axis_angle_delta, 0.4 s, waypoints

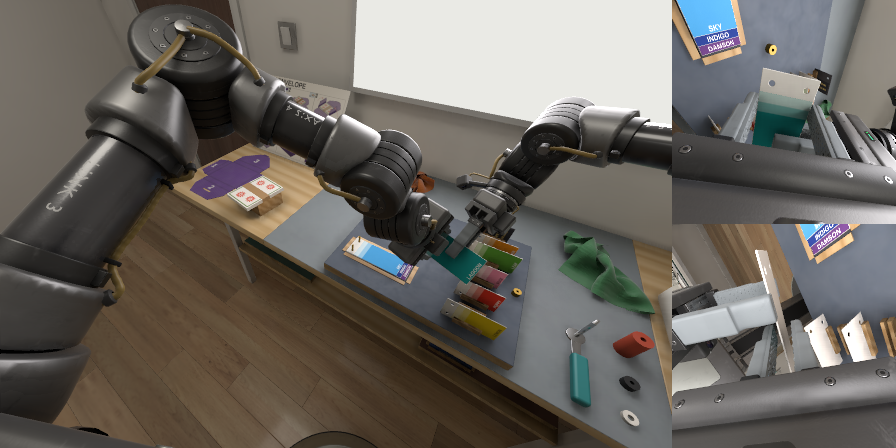R 494 -171 958, -51 51 -70, 49 -49 -72, 18. L 513 -134 960, 49 -49 -72, 51 -51 70, 57. Base. Camera 132 12 1351, 71 11 -69, 15 -99 0

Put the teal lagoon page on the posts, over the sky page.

right position: 1.3 -1.5 1.6; rotation: -0.53 -0.71 0.46 1.1
left position: 0.1 0.3 -0.2; rotation: 0.41 0.87 0.26 0.9; gripper: 5.3
base: 0.0 0.0 0.0
